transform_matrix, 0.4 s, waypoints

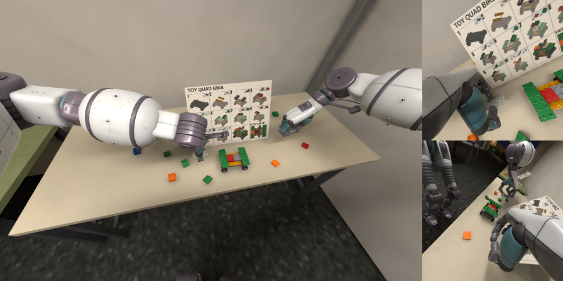R 682 -290 128, 1 0 -100, -27 96 0, 0, tips 23 49 132, 30 67 135, 9 56 79. L 556 102 95, -11 -6 -99, -92 -38 13, 13, tips 25 -34 134, 26 -80 136, 9 -56 79. Base. Head 6 51. Camera 218 8 605, 63 7 -77, 11 -99 0
right matrix: -0.963 -0.269 0.006 0.682 -0.269 0.963 -0.002 -0.290 -0.006 -0.004 -1.000 0.128; gripper: 0.000; thumb: 0.023 0.049 0.132; index: 0.030 0.067 0.135; middle: 0.009 0.056 0.079
left matrix: 0.385 -0.916 -0.112 0.556 -0.923 -0.381 -0.060 0.102 0.012 0.126 -0.992 0.095; gripper: 0.013; thumb: 0.025 -0.034 0.134; index: 0.026 -0.080 0.136; middle: 0.009 -0.056 0.079
base: 0.000 0.000 0.000
head: 0.109 0.885

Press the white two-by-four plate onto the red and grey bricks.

right matrix: -0.963 -0.269 0.006 0.682 -0.269 0.963 -0.001 -0.290 -0.005 -0.003 -1.000 0.128; thumb: 0.025 0.061 0.126; index: 0.030 0.054 0.128; middle: 0.008 0.055 0.082
left matrix: 0.301 -0.941 -0.151 0.572 -0.953 -0.291 -0.087 0.001 0.038 0.170 -0.985 0.095; gripper: 0.000; thumb: 0.026 -0.049 0.128; index: 0.029 -0.066 0.129
